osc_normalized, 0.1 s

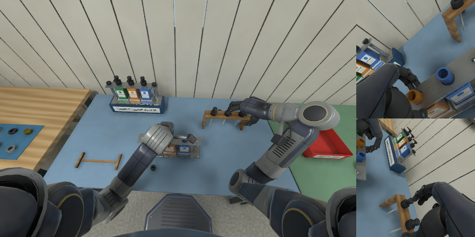R 452 -232 234, 33 7 -94, 57 78 26, 64, tips 15 6 125, 24 86 125, 6 86 125, -10 40 66, -21 39 59. L 393 59 126, 0 2 -100, -100 1 0, 43, tips 15 -16 124, 24 -74 126, 6 -74 125, -11 -43 56, -22 -42 51. Base. Camera 107 3 662, 60 3 -80, 5 -100 0

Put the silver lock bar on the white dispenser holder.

[0.035, -0.001, 0.022, 0.005, 0.000, -0.113, -0.24, 0.001, 0.016, 0.000, 0.000, 0.000, 0.000, 0.000, 0.000, 0.000, 0.000, 0.000, 0.000, 0.000, 0.000, 0.000, 0.000, 0.000, 0.000, 0.000, 0.000, 0.000, 0.03, 0.000, 0.011, -0.001, 0.000, -0.013, 0.000, 0.001, -0.013, 0.000, 0.000, 0.000, 0.000, 0.000, 0.000, 0.000, 0.000, 0.000, 0.000]
